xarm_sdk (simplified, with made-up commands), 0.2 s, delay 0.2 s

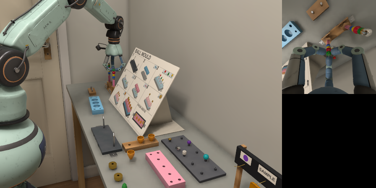R 444 427 128, -2 5 -100, 93 36 0, 15, tips 0 -16 132, 13 7 132, -14 8 132. Base. Camera 82 -896 514, 34 87 -35, 93 -36 1
arm.set_servo_cartesian([444.0, 427.4, 127.9, -179.7, -3.2, 111.2])
arm.set_gripper_position(92)
arm.move_thumb(0.0, -16.3, 132.2)
arm.move_index(13.4, 6.8, 132.4)
arm.move_middle(-13.6, 7.9, 131.8)
base.move(0.0, 0.0, 0.0)

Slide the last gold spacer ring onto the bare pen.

arm.set_servo_cartesian([443.4, 426.0, 138.9, -179.8, -3.2, 111.2])
arm.set_gripper_position(128)
arm.move_thumb(0.0, -18.5, 132.3)
arm.move_index(16.7, 9.6, 132.5)
arm.move_middle(-16.1, 9.2, 132.8)
base.move(0.0, -0.1, 0.0)
